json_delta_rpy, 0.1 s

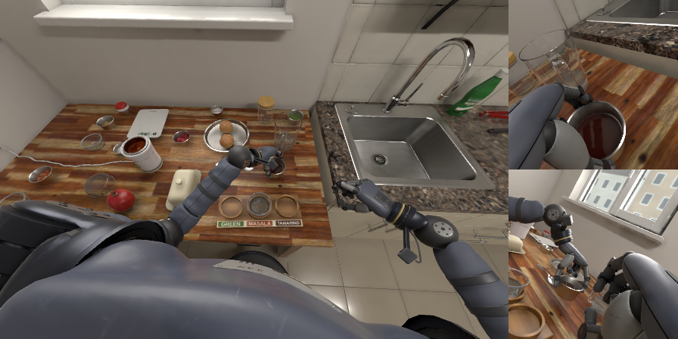R 390 -158 172, 19 63 -76, 42 64 64, 11, tips 18 28 106, 17 65 108, 7 43 74, -10 40 66, -21 39 59. L 504 49 74, 4 -34 -94, -97 21 -12, 70, tips 15 -5 124, 24 -91 125, 6 -90 125, -10 -40 59, -21 -40 54. Base. Head 17 58. Camera 117 20 660, 51 15 -85, 29 -96 0

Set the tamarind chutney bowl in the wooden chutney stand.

{"left": {"position": {"x": -17.9, "y": -13.0, "z": 3.6}, "rotation": {"roll": 0.0, "pitch": 0.0, "yaw": -1.9}, "grip": 0.58}}
